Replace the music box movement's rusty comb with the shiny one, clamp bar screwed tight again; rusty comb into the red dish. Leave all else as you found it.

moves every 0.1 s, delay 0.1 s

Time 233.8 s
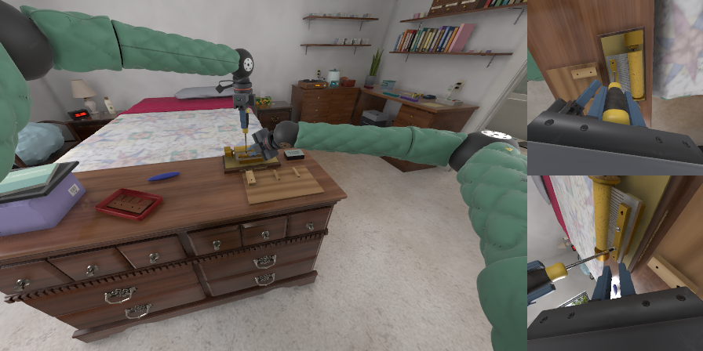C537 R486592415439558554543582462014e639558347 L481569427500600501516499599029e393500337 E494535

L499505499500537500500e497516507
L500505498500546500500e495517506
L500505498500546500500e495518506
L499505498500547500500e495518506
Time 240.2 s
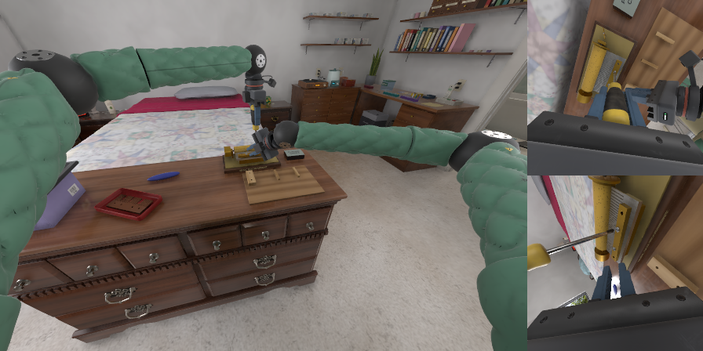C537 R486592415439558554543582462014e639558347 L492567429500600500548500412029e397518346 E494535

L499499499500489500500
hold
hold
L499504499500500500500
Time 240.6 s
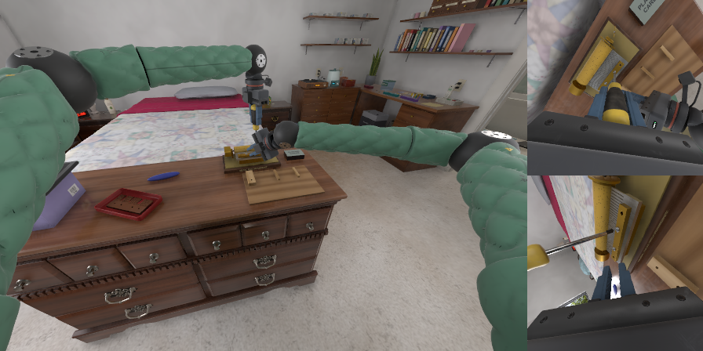C537 R486592415439558554543582462014e639558347 L492566429500600500563500422029e397517346 E494535

L499508499e502503502
L499509499
L499506499
hold
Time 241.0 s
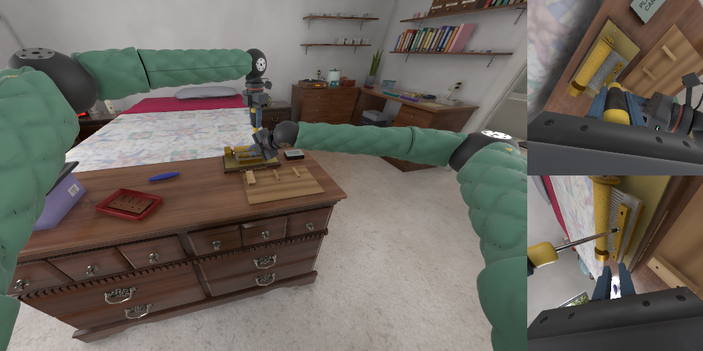C537 R486592415439558554543582462014e639558347 L492569429500600500563500422029e397517346 E494535

hold
L499504499500521500500
L499504500500539500500e501512504
L499504500500530500500
L500504498501512500500
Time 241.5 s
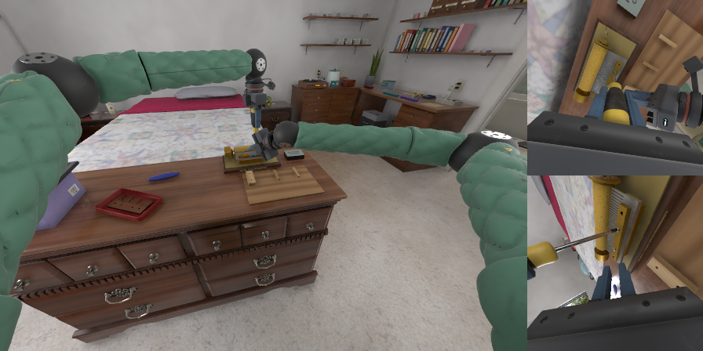C537 R486592415439558554543582462014e639558347 L492569429500600500539500408029e397519347 E494535

hold
hold
L498504499500497499500
L499504499500493499500
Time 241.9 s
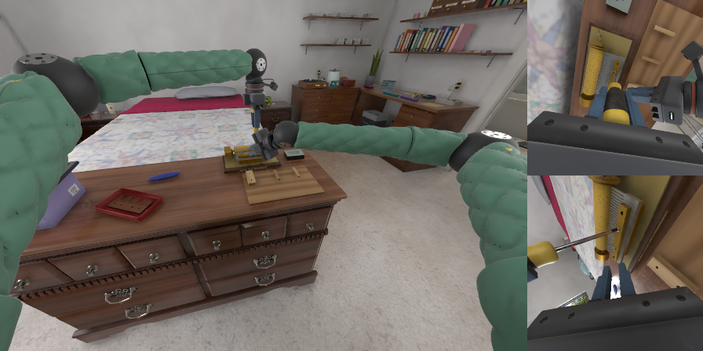C537 R486592415439558554543582462014e639558347 L492569429500600500530500405029e397519347 E494535

L500504499500494500500
hold
hold
hold
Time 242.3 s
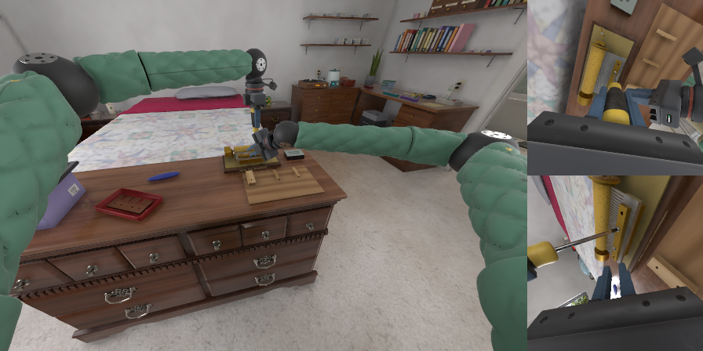C537 R486592415439558554543582462014e639558347 L492569429500600500537500407029e397519347 E494535

R501488499499500500538
R503477498497501501500
R510474497491502502500e505480495
R516479496486503503500
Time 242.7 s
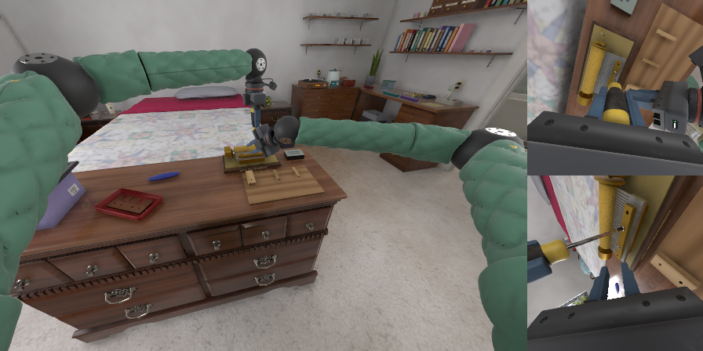C537 R486587415439558553543581460033e639555347 L492569429500600500537500407029e397519347 E494535

R519480495483504503500
R519482494482504503500
R519482494482505504500
R520482495482505504500
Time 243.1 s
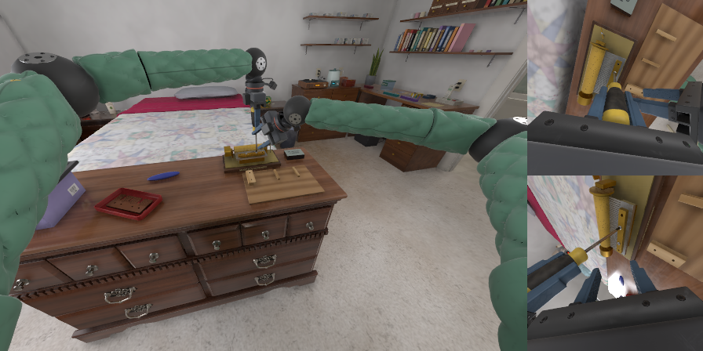C537 R494578414438567542536571440052e644548343 L492568429500600500537500407029e397519347 E494535

R519481494482504504500
R518482494482504503500
R519482495482504503500e507496494 L499504499
R519482495482504503500e507496494 L499502499
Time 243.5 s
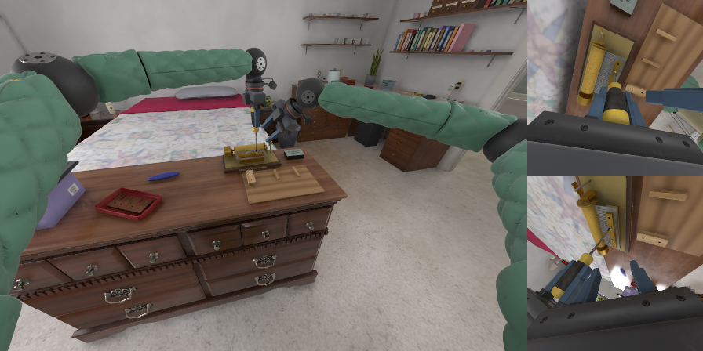C537 R503570411437572527527554420052e648546339 L492568429500600500537500407029e397519347 E494535

R518481494482504504500e504498496 L499492499
R519481494482505504500 L500481497500498499500
R519481494482505503500 L502474494498493496500
R519480494482504503500 L505476490496489494500e499494497
